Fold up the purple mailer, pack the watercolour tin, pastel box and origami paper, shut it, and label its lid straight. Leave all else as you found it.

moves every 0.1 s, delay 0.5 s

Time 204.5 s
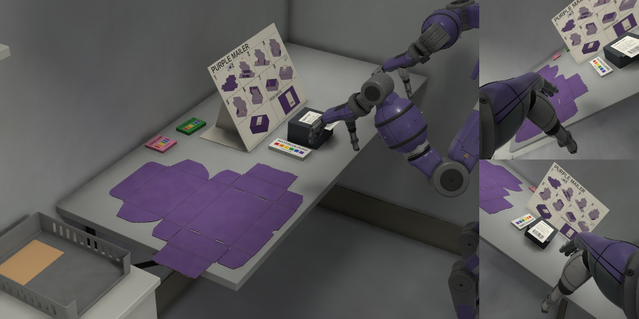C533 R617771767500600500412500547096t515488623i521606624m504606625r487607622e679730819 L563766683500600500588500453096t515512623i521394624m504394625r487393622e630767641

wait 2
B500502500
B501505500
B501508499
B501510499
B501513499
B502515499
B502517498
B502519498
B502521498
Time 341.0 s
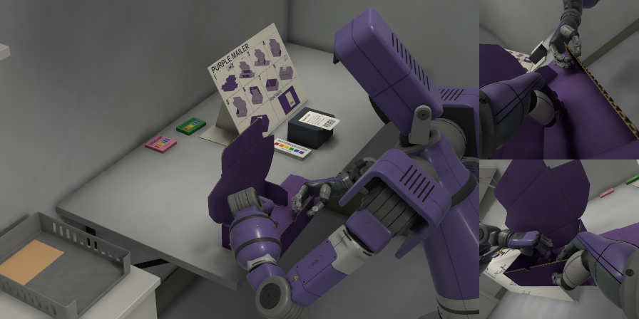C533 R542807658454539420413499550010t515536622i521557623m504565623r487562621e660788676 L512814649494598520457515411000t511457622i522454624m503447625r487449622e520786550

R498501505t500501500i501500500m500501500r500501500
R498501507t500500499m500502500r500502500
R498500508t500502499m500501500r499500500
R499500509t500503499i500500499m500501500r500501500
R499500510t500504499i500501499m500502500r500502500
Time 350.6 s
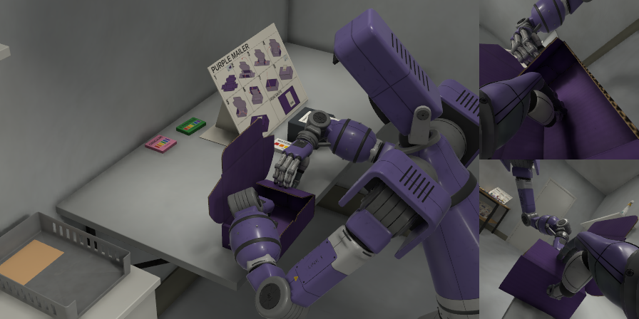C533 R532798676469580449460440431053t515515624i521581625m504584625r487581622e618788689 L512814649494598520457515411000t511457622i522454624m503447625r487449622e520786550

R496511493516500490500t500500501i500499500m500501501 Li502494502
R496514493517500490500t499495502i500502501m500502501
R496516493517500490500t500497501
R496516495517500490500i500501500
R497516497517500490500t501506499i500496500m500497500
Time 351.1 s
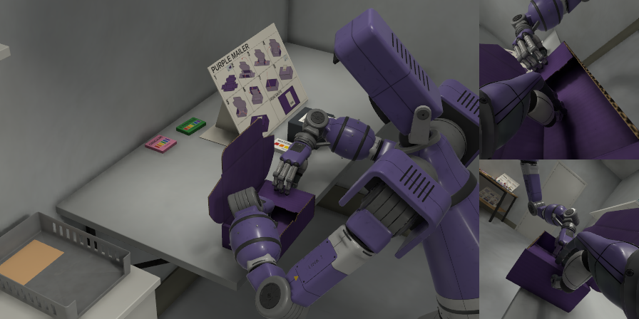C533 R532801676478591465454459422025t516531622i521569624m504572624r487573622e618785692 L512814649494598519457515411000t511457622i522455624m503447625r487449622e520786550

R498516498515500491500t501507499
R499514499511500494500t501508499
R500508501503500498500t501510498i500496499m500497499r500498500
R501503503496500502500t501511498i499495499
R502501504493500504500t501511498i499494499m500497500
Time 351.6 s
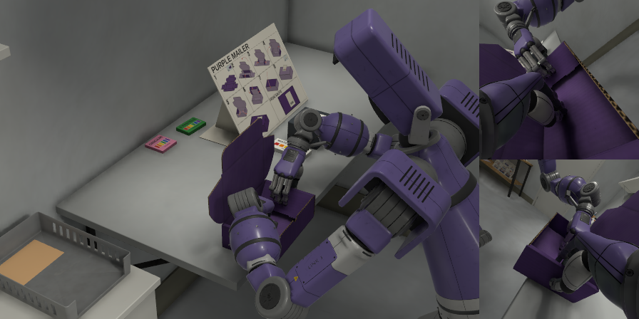C533 R531808674496600494449493414033t515524624i521572625m504573625r487570622e612782695 L512814649494598520457515411000t511457622i522454624m503447625r487449622e520786550

R502501504492499504500t501510498m500498500r500498499
R502501505489499506500t501510497i500492498m500496499r500497499
R502500506486500508500t502511497i500490498m500495499
R503500506484501509500t502511497m500495499
R503500507484501509500t502511497i500489497r501497499
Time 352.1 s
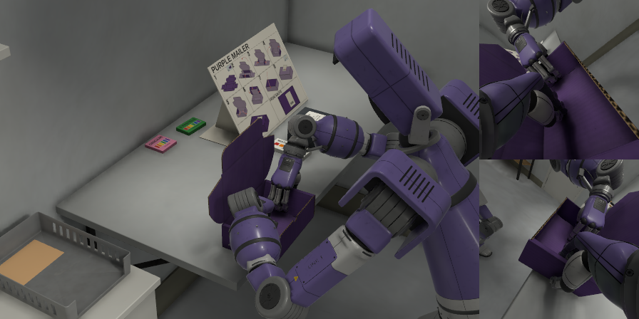C533 R532811675498600499449498414025t516530623i521569625m504570625r487569622e612782695 L512814649494598520457515411000t511457622i522454624m503447625r487449622e520786550

R502500505489500506500t502512497i500488497m500493498r501496499
R501499504496500503500t502512496i500486496m500492497
Rt502513496i499485496m501491497
R500499502
Rt502515495i499485495r500495499
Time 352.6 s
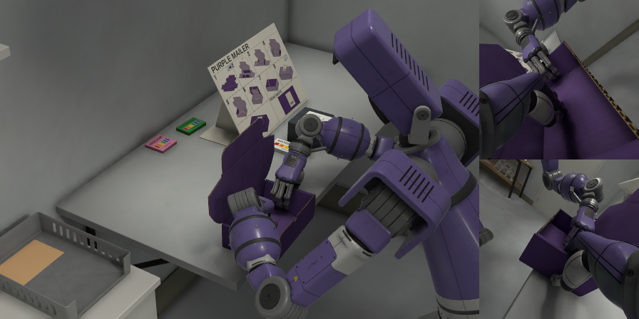C533 R533811676486596478451474417021t516533623i521569626m504569625r487569622e618785692 L512814649494598520457515411000t511457622i522454624m503447625r487449622e520786550

Rt502516495i500485496m500492497r500495499
Rt503517494i500485495m500492497
Rt503518493i500485495m500492497r500495499
Rt503519492i499484495m500491497
Rt503520492r500495499
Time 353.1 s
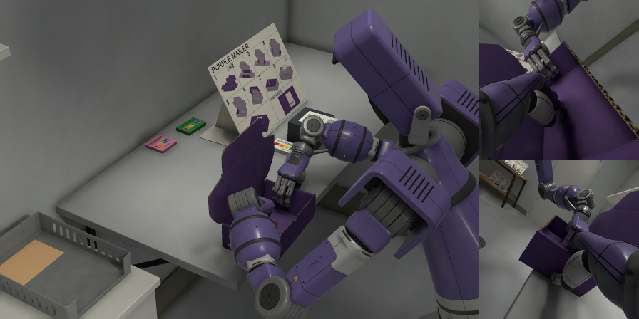C533 R533811677483594472453467418017t516535622i521567625m504567625r488568622e618785692 L512814649494598520457515411000t511457622i522454624m503447625r487449622e520786550

Rt503521491i499485495
Rt503523490i499484494m500492497r500496499
Rt503524489r501496499
Rt504525489i499484494m500492497
Rt504526488i500484494r500496499
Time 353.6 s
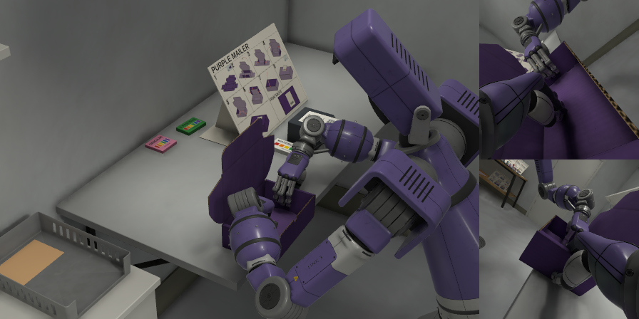C533 R533811677482594472453467418012t516537622i521563625m504564624r487565621e619785692 L512814649494598520457515411000t511457622i522454624m503447625r487449622e520786550

Rt504526488m501494498
Rt504528486i499485494m501493497
hold
R499499500499500500500i499484494m500493497
R500497501496500502500 Li502494502
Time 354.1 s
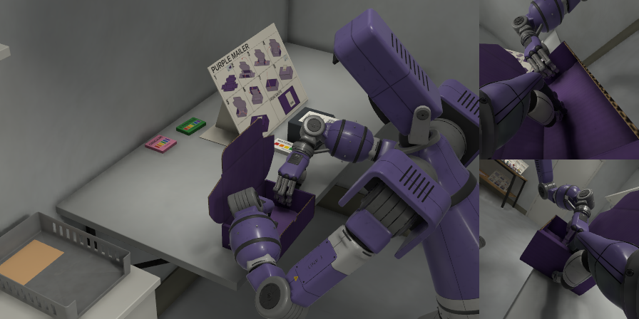C533 R533811678482594472452467419005t516539622i521558624m504559623r488561620e619785692 L512814649494598519457515411000t511457622i522455624m503447625r487449622e520786550

R500496502494500504500
R501495503492500504500
R502494503492500505500
R502493504492500505500
R501493504492500505500i498486495m500495498r501498500
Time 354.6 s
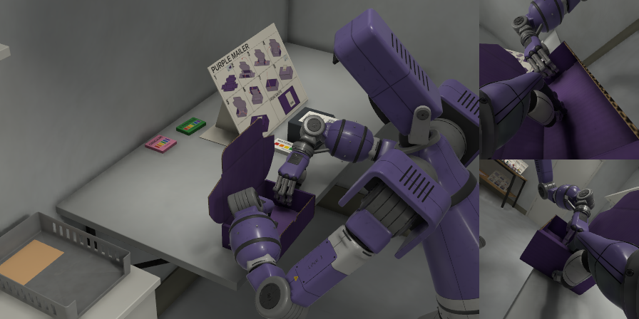C533 R533811677481593470453464419005t516539622i522558624m504559623r487561620e619785692 L512814649494598520457515411000t511457622i522454624m503447625r487449622e520786550

Rt504532484m500496498
hold
R500495503 Li501497501
hold
Lt500498500i500497501
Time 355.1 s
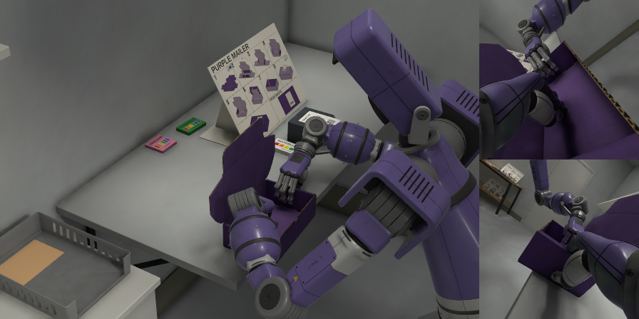C533 R534811678477590463454456423006t516536623i521557624m504557623r488560620e620787691 L512814649494598520457515411000t511457622i523452625m503447625r487449622e520786550

Rt504533483i500487495r500497499
L500514497
hold
R500496503497500502500
R499498502501500500500
R499500501504500498500 Li501498501
R499502500506499496500
R498504499507499495500t504533483i499485495m501494498 Li500498501
R498507498508500495500
R498508498508501495500
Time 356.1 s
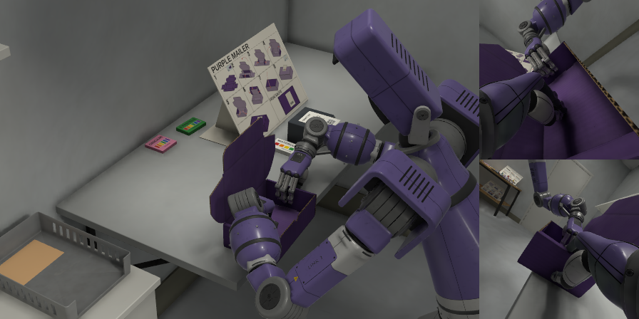C533 R534811678478591464454458422006t516536623i521557623m504558623r488559621e620786691 L512814649494598520457515411000t511456622i522452625m503447625r487449622e520786550

Rt503530485i498484494m500492497r500495498
hold
hold
Rt502520491i498489496m500495498r500497499 Li501497501
R498507499500500499500t500505498i500498499m500499499r500499500
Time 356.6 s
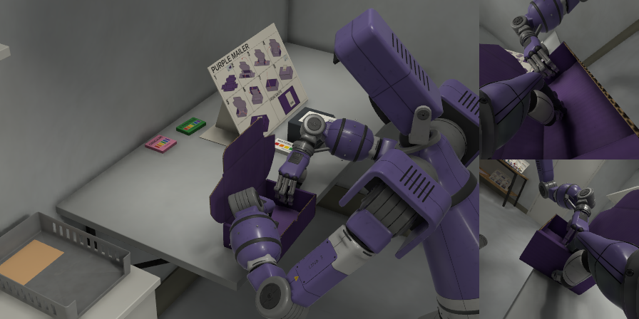C533 R534811678485596478451473417004t517540622i522558625m505559624r488560621e618784693 L513814649494598520457515411000t511456622i522453625m503447625r487449622e520786550

Rt500499500i501501500m500501500r500501500
Rt500499500i501502500m500502500r500502500
Rt500499500i500502500m500502500r500503500
Rt500499500i500503500m500503500r500503500
Rt500495500i500504500m500504500r500504500
Rt499493501i499504500m500503501r500502500
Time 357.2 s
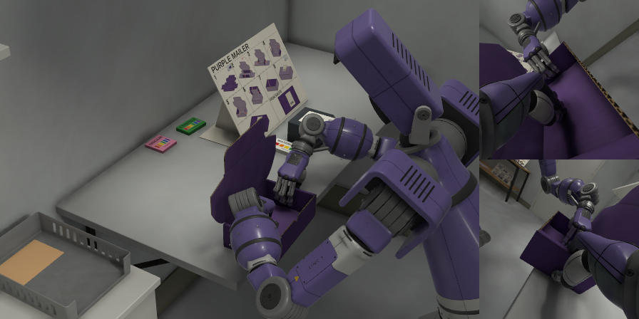C533 R533812678486597479451475416007t517537623i522559625m504560624r487560621e618784693 L513814649494598520457515411000t511456622i522453625m503447625r487449622e520786550

Rt499492501m500502501r500502501
Rt499496501
R500495500502500499500i499501500m500501500 Lt501498500
R500478499508500495500
R500463499514500492500i500501500m500501500r500501500 Lt502496499i500499500
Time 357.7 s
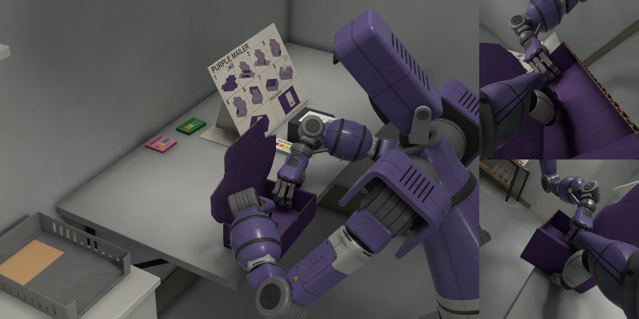C533 R533813678487597479451475417019t516531623i522564625m504564625r487565621e618785693 L513814649494598520457515411000t511456622i522453625m503447625r487449622e520786550

R500458500515501491500 Lt504483494i499506497m501506497
R502465503513501492500t500498500i500502500m500502500r500502500 Lt506471486i498514493m501510495
R504482508508500495500 Lt507469483i497516491m501511494
R505498510 Lt506474487i499513493m501510495
R503510507 Lt508473484i500515491m502512493
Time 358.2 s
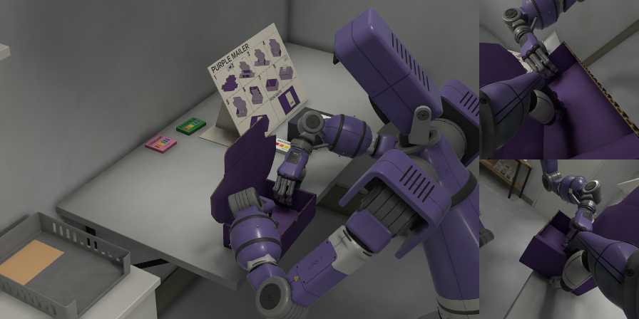C533 R534805678492599489450487415023t515528624i521565625m504565625r487566622e616781696 L512814649494598519457515411000t511456622i522453625m503447626r487449622e520786550

R500514503 Lt508473485
R500514503 Lt509474485
R500513503m500499502 Lm503513494
Ri500501501 Lt507480488i499512494m503511495
Rm499499503 Lt505487493i500508497m503509496
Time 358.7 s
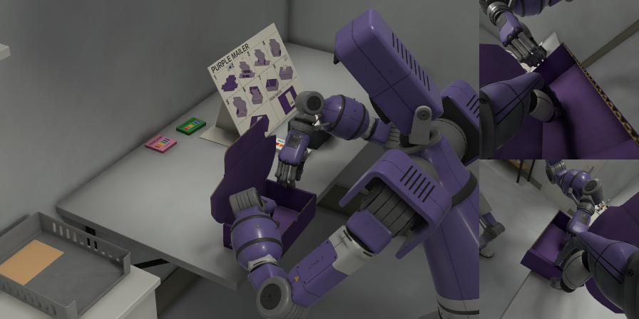C533 R536796680499600501449500414027t515526624i521567625m504569624r487568622e613775700 L513814649494598520457515411000t510449621i520454624m502445626r487449622e520786550

Lt504495498i501503500m502507498
Rm499500503 Lt502503501i501498501m501504499
Rm499500504 Lt501506501i500496501m501503499
Ri501502501m499501504 Lt501505501
Lt501502500
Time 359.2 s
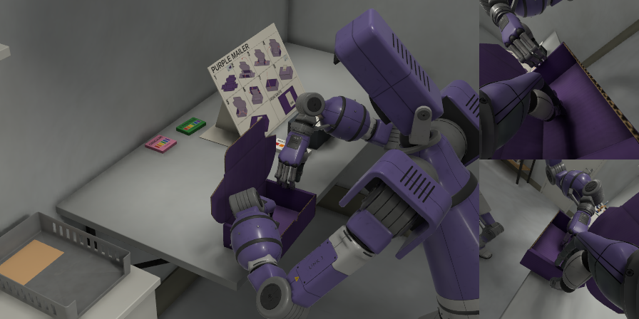C533 R536797680498600501449499414026t515526624i521567625m504567623r487568622e613776700 L513814649494598520457515411000t511448621i521454624m502445626r487449622e520786550

Lt501501500
R500505504m500502504 Lm500502499
R500498503500501498500t500498500i500502500m500504504r500502500 Li502496501
R498497499498501499500i499503500m500505503r500503500
R496500495496500501500t500499500i499500499m500503501r500501500 Lt500501500m500501500
R495503492495500503500t500497500i500501499m500502498r500502500 L500506497
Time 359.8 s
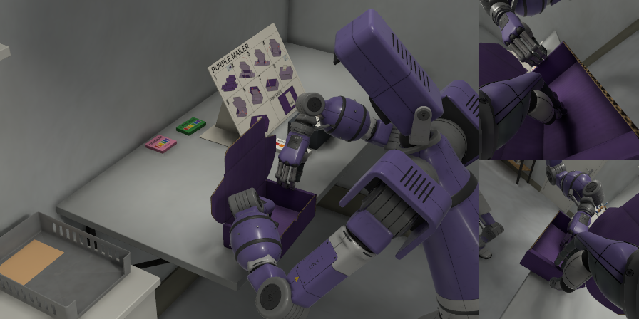C533 R536797680498600500450499414027t515526624i522568626m504566624r487568622e613776700 L512814649494598520457515411000t511453621i522455624m503446626r487449622e520786550

R496507492495500503500t501500500i500499499m500498497r500499500 L500496497i502495502
R497511494496500503500t500501500i500499500 L500489497i502495502
R499516497497500502500i500500501m500496499r500498500 L500484499
R501518499497500501500i500501500m500499500r500498500 L500488500
R501518500498500501500t500507499i500497499m500498499 L500494500
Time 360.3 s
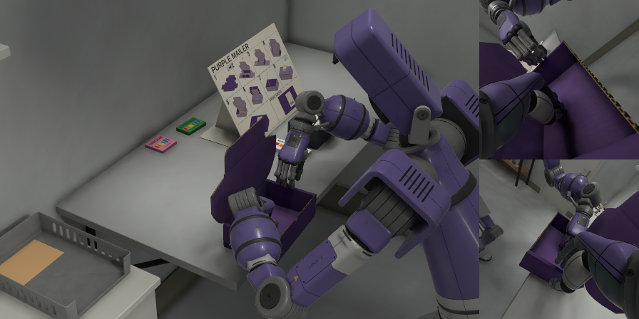C533 R535796678497600496449495414032t515524624i521570625m504571628r487570622e613776699 L512814649494598519457515411000t511453621i523455624m503446626r487449622e520786550

R501513500499500501500t500502500i500497500m500499500
Rt501505499i500496500m500498500
Rt500498501i500501501m500500501
Rt500501500i500499500m500499500r500496500
Rt500507499i500495499m500498499r500494500 Li500501500
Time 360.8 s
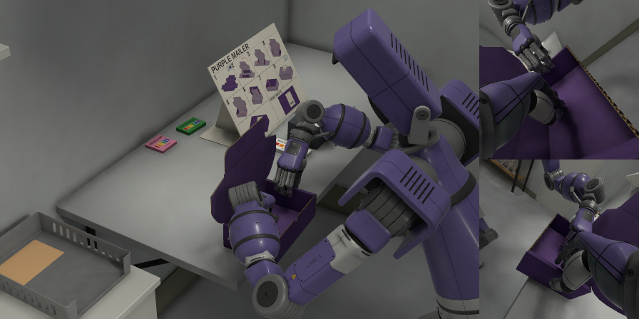C533 R534803677494599490449488415029t515525624i521570625m504568625r487568622e616780697 L512809648494598518457513411000t512453621i524451625m503446626r487449622e518784550

Rt500503500i500495500m500496500r500496500
Rt500502500i500496500m500495500r500494500 Li499500500
Rt500501501i500496500r500494500 Li499500500
Ri500495500m500495500r500494500 Lm500502499
Rt500503500i500496500m500495500r500494500
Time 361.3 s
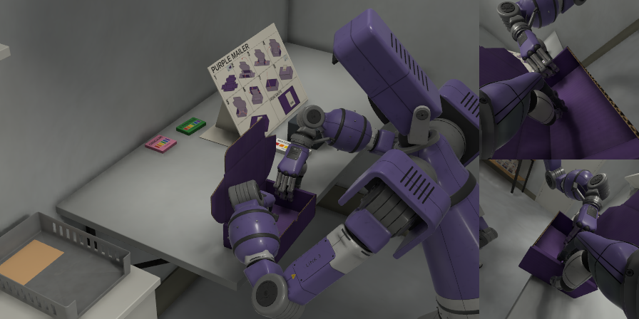C533 R535805677493599490449488415021t515530624i521565625m504566625r487564622e617781696 L512809648494598518457513411000t512453621i524451625m503446626r487449622e518784550

Rt500504500i500496500m500495500
Rt499500500i500495500m500495500r500499499
Ri500495500m500495500
Rt500504499i500499500m500499500r501497499
Rt501513496i500496498m500499498r501498499 Li499501499
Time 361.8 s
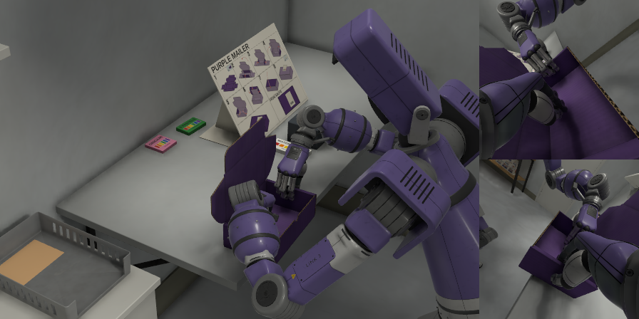C533 R535805677493599490449488415010t515533624i521558625m504559625r487557622e617781696 L512809648494598518457513411000t512453621i524451625m503447626r487449622e518784550

Rt502521493i499493496m500497497r500498499
Rt502522492i499490496m501495497r500497499
Ri499490496 Li500501500
R496500498t502519493 L496500499
R491500496i499489495r501496499 L491500497
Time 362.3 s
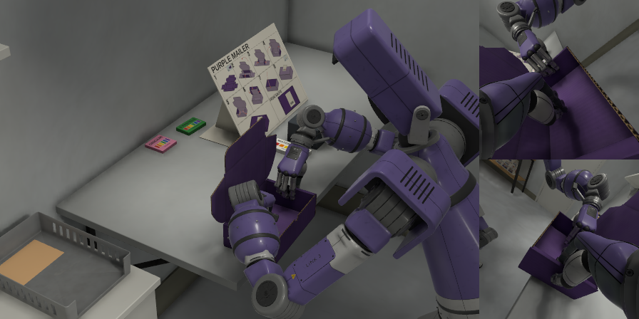C533 R535805677493599490449488415008t515533625i521555626m504555626r487555622e617781696 L512809648494598518457513411000t512453621i523451625m503447626r487449622e518784550

R486500494500501500500 L486500494
R482500491 L481500492500501500500m501502499
R479500489 L478500490
R476500489500501500500 L475500489500501500500
R475500488 L474500489
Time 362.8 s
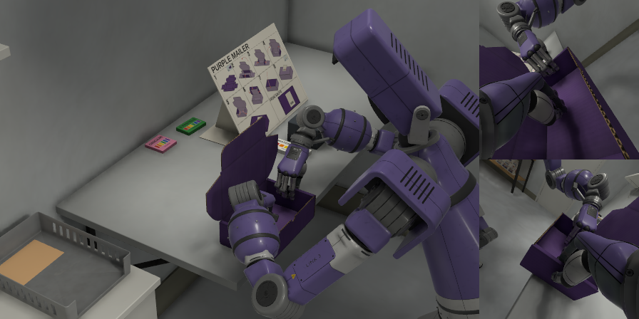C533 R534805676493599490449488415005t516536624i521556625m505555625r487555622e615781696 L511809648494598518457513411000t511453621i523451625m503447626r487449622e518784550

R475500488500501501500 L475500489500501500500
R478500489500501501500 L477500489
R481500491 L479500491
R484500492500501500500 L484501493500501500500i499501499
R487500494 L487501495
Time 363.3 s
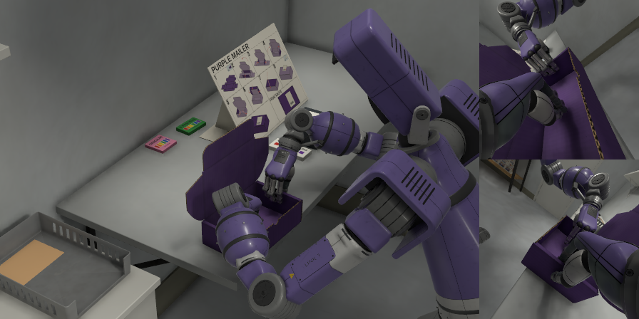C533 R523805671494599490448488415004t516536624i520556625m505555625r488553621e604781693 L500809643494598518455513412000t512454621i523451625m503447626r487449622e515781548

R492500496 L492500496
R496500498t500516494i500490496m500497498 L495499498
R498500499t500507498i500496499m500499500r500499500
Rt500499500i500501500m500501500r500501500 L499500500m500501499
Rt500499500m500501500r500501500
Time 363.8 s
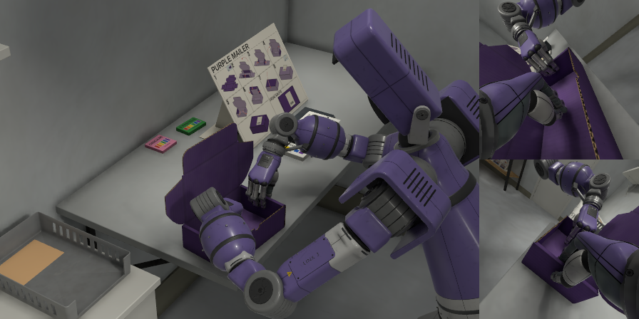C533 R512805666493599490447488416004t516536624i520556625m505555624r488553621e595780689 L489809638495598518454514412000t511454621i523452625m503447626r487449622e513778547

Rt500498500i500501500m500502500r500502500 Li500501500
Rt500498500i500502500m500502500r500503500
Rt500496500i500505500m500505500r500505500
Rt499491500i500510500m500511500r500511500
Rr500512500
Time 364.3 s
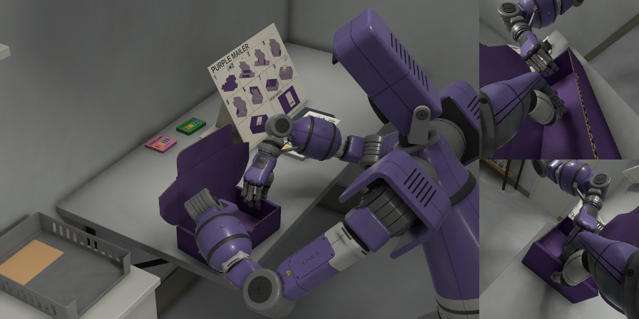C533 R511805665493599490447488416007t517535624i520558625m505556625r488554622e594780689 L488809637494598518454514412000t511454621i523451625m503446626r487449622e513778547

Rt499495500r500509500
hold
hold
R500499500 L500499500
R500489500 L502486499
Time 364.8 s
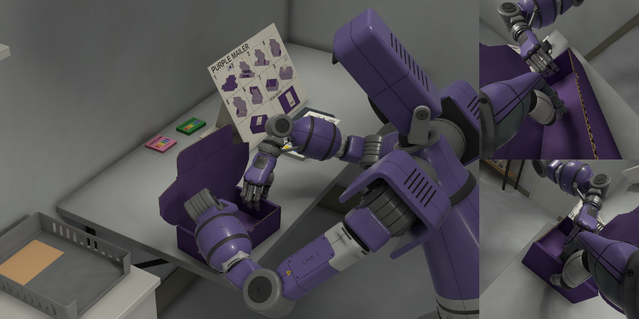C533 R511805665493599490447488416022t516528624i520566625m505565625r488563622e594780689 L488809638494598518454514412000t511454621i523451625m503446626r487449622e513778547

R500476500 L504468498
R500470500m499501500 L505458497i499502499
R500471500 L505457497
R500481500 L503470498
R500492500 L501488499
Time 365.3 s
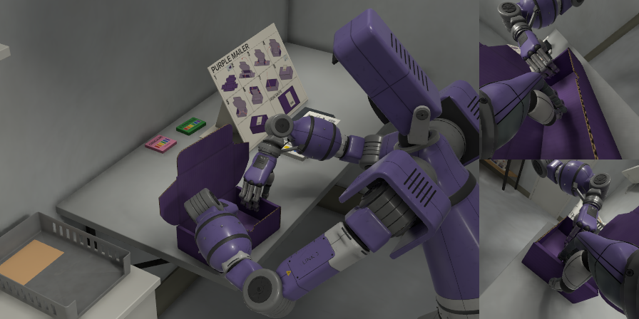C533 R511802665493599490447488416029t515525624i521569626m505568625r488569622e594779689 L488805637494598518454514412000t511454621i523451625m503446626r487449622e512777547

Li500501500
hold
hold
L500500500
hold
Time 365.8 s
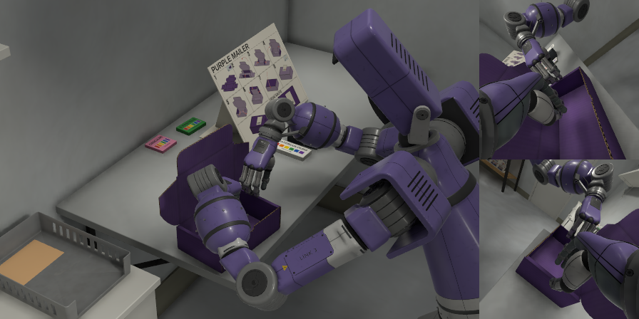C533 R511792666493599490447488416029t515525624i521569626m504569625r488569622e592776691 L490790636494598518454514412000t511454621i522452625m503446626r487449622e508772546

R500500499 L500499499
hold
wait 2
L486502488496505499500t500501500
L472503475493510498500t500505501i500499500m500499500r500498500
L465503470492512497500t499511501i500492501m500495500r500493500
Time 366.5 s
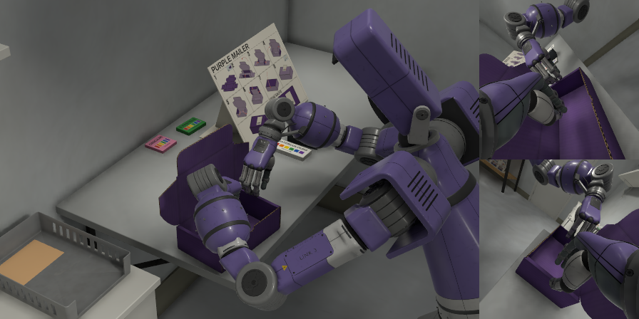C533 R511792665493599490447488416029t515525624i521569626m504569625r488569622e592776691 L490790636494598518454514412000t511454621i523451625m503446626r487449622e508772546

R500500500 L467504471492512497500m500496500r500494500
L471505474493511497500t501511501i500490501m500493500r500492500
L476507479494509498500t502506501i499494500m500496500
L485512488496505499500
L494515496t502501501
L500515499
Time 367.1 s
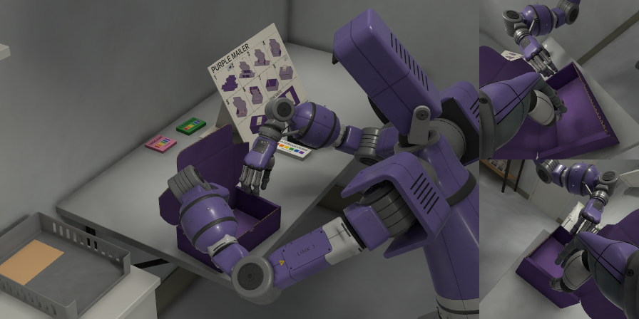C533 R511792665493599490447488416029t515525624i520569626m504569625r488569622e592776691 L479791626499600510443508418000t511460622i523447625m503443626r487445621e504765549

L500514499t501499501m501500500
Lt501499501m501499500
Li499497501
Li499496501m500498501
Lt501499500m500498501
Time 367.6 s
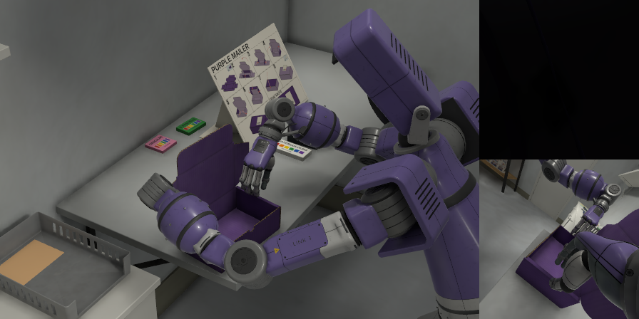C533 R511792665493599490447488416029t515525624i520569626m504569625r488569622e592775691 L471796619503600504435505425013t513468623i522441625m503440625r487439621e502762553

Li499495501
Lt501500500i499495502
Li499495502
Li500494502
L499510499i500494502
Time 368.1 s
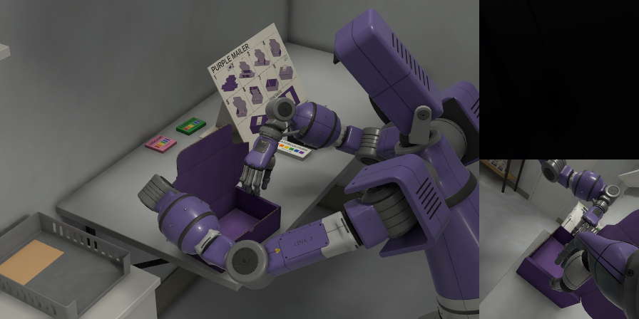C533 R511792665493599490447488416029t515525624i520569626m504569625r488569622e592776691 L471796619503600504434505425012t514467624i521441624m504440624r487439621e502763553

L499505499m500498502
L499493499i500494503
L499483500i500494502
L500483500i500499500
L501492500i500504499m500501499
Li500504499
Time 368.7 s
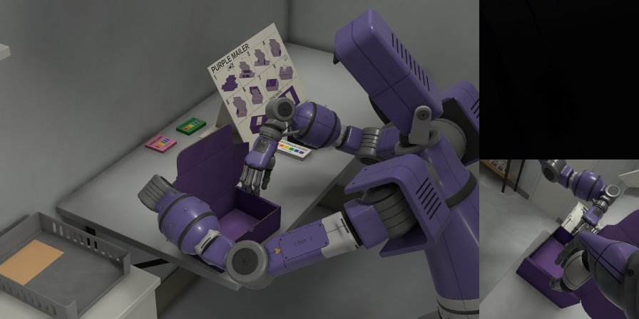C533 R511792665493599490447488416029t515525624i521569626m504569625r488569622e592776691 L471796618503600503435505425014t515467624i521439625m504439625r487439621e502763553

Lm500501499
R503500503t500498500i501503500m500502500r500503500 L501500498500499500500t500503500i500498499m500498499r500497500
R516500516500502500500 L510495485501493499500m500498500
R529499532501504499500t500497500m500502500r500503500 L520491471504487498500m500497500r500497500
R538499540501505499500t500496500i500503500m500503500r500503500 L526488463505484497500t500503500i500497500m500497500r500497500e519508437
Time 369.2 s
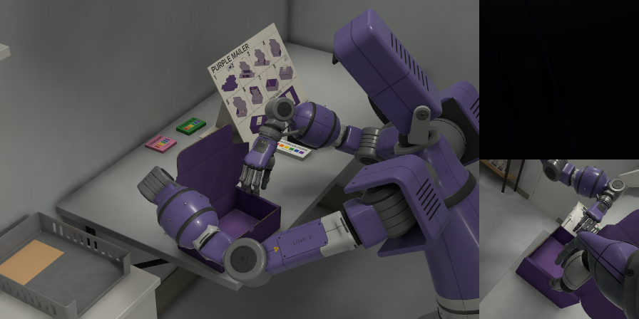C533 R511792665493599490447488416029t515525624i520569626m504569625r488569622e592776691 L471791618503600503435504424014t515467624i521438626m504439626r487439621e502761552

R538499540501505499500t500497500 L527488463505484497500t500503500i500497500m500497500r500497500
R537500540501505498500t500495500i500504500m500505500r500504500 L526488464505484497500t500505500i500495500m500496500r500496500
R538500542501505498500t500498500i500502500m500502500r500502500 L526489464505484496500t500503500i500497500
R538499541501505498500t500495500i500505500m500505500r500505500e539489514 L521491472504488497500t500503500i500497500m500497500r500497500
R538499541501505498500t500498500i500502500m500502500r500502500 L514494481503492498500m500498500r500498500
